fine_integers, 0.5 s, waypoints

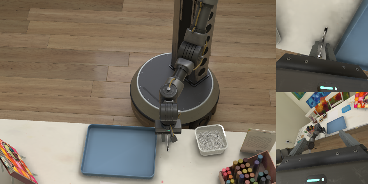R 445 -13 505, 39 83 -40, 74 -54 -40, 110. L 532 493 14, 0 0 -100, 76 -65 0, 24. Camera 1280 1242 1754, -37 -47 -80, -76 65 -3
44499,-1297,50498,-20022,-7125,-9757,11000,53242,49297,1372,-28496,-13182,-20,2428

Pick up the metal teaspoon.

44481,-1297,50500,-20024,-7120,-9760,11000,53211,49217,1340,-28491,-13182,-41,28
